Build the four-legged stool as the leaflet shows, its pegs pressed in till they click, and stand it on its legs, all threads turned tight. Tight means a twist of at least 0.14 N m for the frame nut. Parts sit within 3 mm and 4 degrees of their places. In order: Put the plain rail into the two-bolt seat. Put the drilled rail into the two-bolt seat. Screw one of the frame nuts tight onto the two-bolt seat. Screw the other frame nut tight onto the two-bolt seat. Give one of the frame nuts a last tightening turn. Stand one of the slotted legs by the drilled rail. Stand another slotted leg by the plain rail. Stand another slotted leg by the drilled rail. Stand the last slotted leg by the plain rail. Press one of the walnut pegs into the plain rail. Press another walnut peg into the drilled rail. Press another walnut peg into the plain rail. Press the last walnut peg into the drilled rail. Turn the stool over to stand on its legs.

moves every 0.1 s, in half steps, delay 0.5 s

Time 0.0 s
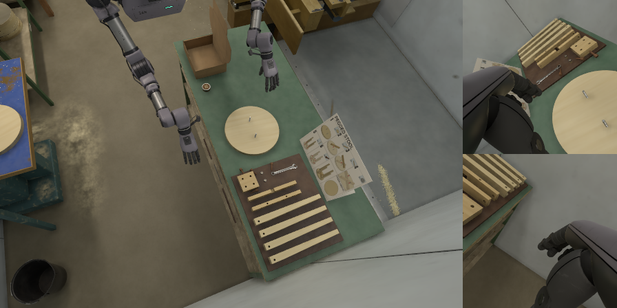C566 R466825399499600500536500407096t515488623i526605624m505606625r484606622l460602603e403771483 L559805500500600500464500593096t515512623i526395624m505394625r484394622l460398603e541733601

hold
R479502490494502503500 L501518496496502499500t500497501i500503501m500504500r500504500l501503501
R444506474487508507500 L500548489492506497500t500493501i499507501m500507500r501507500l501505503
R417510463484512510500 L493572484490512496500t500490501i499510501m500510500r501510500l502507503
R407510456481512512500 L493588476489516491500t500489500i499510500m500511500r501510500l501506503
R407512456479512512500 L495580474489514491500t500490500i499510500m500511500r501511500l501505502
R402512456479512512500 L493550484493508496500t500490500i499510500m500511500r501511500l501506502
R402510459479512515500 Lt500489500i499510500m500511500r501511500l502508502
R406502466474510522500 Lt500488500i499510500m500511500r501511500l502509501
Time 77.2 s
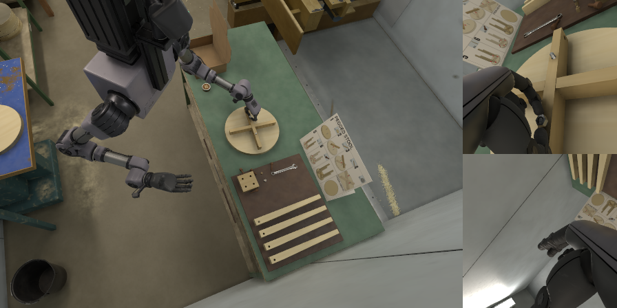C566 R458759336556417493581556483096t515488623i526605624m505606625r484606622l460602603e340772382 L548871482498600500420499560008t515470608i522438609m505455565r488458559l472460553e458792513

L497500497501386499500
L497498497501382499500
L499498496503382500500
L499498496503378500500
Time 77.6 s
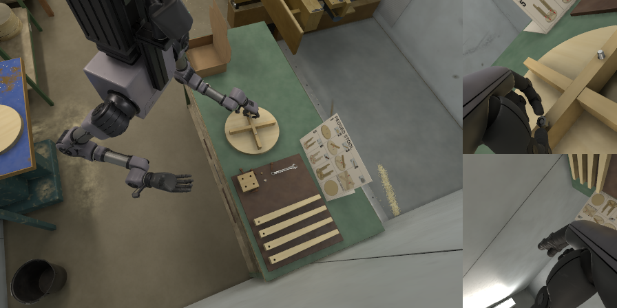C566 R458759336556417493581556483096t515488623i526605624m505606625r484606622l460602603e340772382 L547870482499600500400499495007t515469608i522438609m505457573r489460565l473462559e448796501

L499500496503378500500
L499504496503380503500
L501502496503400503500
L500498497503446503500
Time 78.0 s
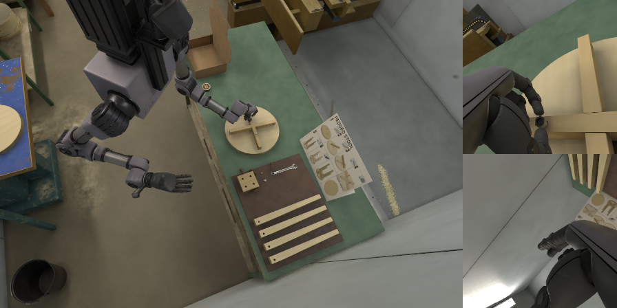C566 R458759336556417493581556483096t515488623i526605624m505606625r484606622l460602603e340772382 L546871482500600498438498421007t515469609i522438609m505457574r489460566l473462559e453799484

L497500500500482503500
hold
hold
hold
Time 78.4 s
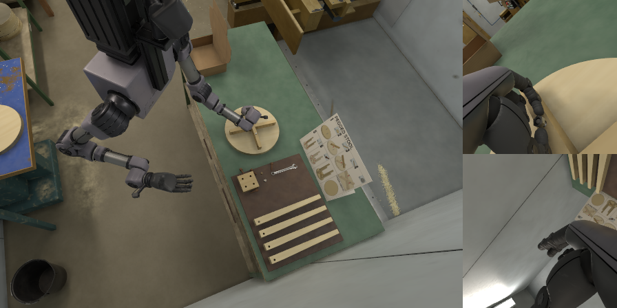C566 R458759336556417493581556483096t515488623i526605624m505606625r484606622l460602603e340772382 L546871481501600499522499402007t515469608i522438609m505457574r489460566l473462559e473795471

L499500501501508501500t501499500i500501500
L500498503500522500500t501496500i500504500
L500500503500558500500t500495500
L500502503500596500500i500505500
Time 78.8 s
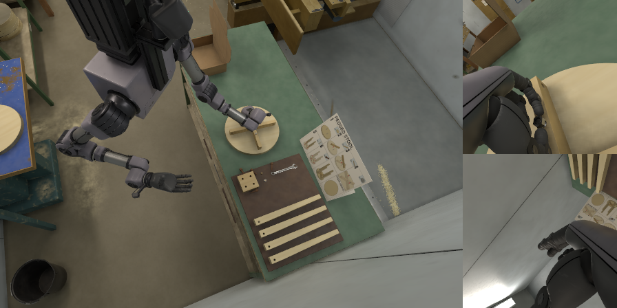C566 R458759336556417493581556483096t515488623i526605624m505606625r484606622l460602603e340772382 L546871480500600500537499407007t515469608i522438609m505457574r489460566l473462559e481792469

L497502503500614500500t500502499i500505500
L498502507499620499500i500505500
L503502506500618497500t500498498i500501499
L501500501500620497500t501493498i500502498m500500498r500500498l500500499
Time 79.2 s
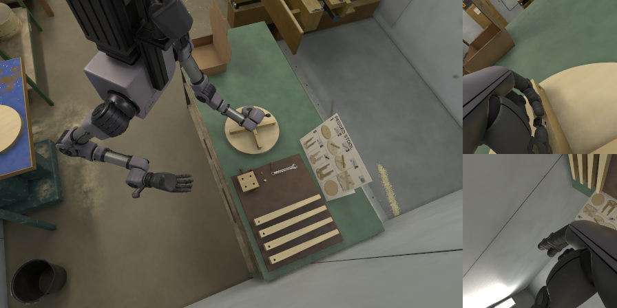C566 R458759336556417493581556483096t515488623i526605624m505606625r484606622l460602603e340772382 L546871481500600500523500403004t516468609i522440609m505457574r489460566l473462559e479793470

L503500500499614499500t501489496i500505496m500500497r500500497l500500497
L504500501499608499500t501491497m500500497
L504498501497604497500t501491497i500507496m500500497r500500497
L504498501496594499500m500500497r500500497l500500498
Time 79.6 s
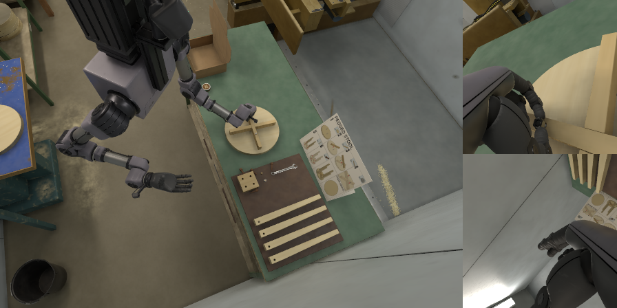C566 R458759336556417493581556483096t515488623i526605624m505606625r484606622l460602603e340772382 L547871482499600500442499418004t516469608i522445610m505457574r489460566l473462559e459798479

L506498500497594500500m500500497l500500498
L506498500499592499500t501492497m500500497r500499497l500500498
L506498500497590500500m500500497l500499498
L504498499499596501500
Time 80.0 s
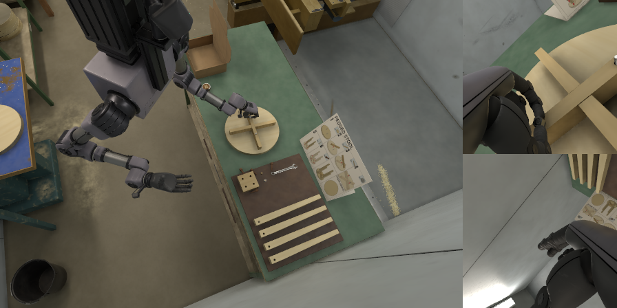C566 R458759336556417494581556483096t515488623i526605624m505606625r484606622l460602603e340772381 L547872481499600501401499489001t515466608i522444609m505457571r489460563l473462556e448798494

L504498499499602501500m500500497r500499498l500499498
L503498497497606503500
L503498497497610503500
L503498497499618501500m500499499r500499499l500499499
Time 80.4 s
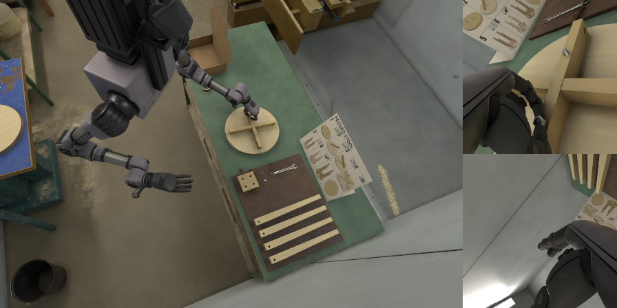C566 R458759336556417494581556483096t515488623i526605624m505606625r484606622l460602603e340772382 L547872481500600501417500555001t515466608i522444609m505457567r488459559l473462554e453794508

L503498497499618501500
L501498496500618503500
L500498497500618503500
L499496496500600503500
